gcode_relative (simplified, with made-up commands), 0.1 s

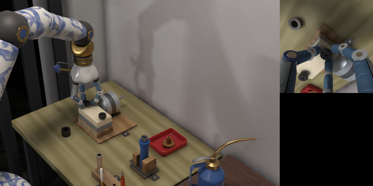R 522 266 89, 0 0 -100, 97 25 0, 26, tips 0 -21 147, 20 7 147, -14 15 146. Base. Camera -40 -891 950, 47 70 -55, 83 -56 0

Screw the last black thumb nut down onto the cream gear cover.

G91 G1 X-0.9 Y-0.4 Z7.8 A0.0 B0.0 C0.0 S30.7
M100 (thumb) 0.0 3.8 0.0
M100 (index) -4.0 -1.1 0.0
M100 (middle) 3.6 -2.0 0.0
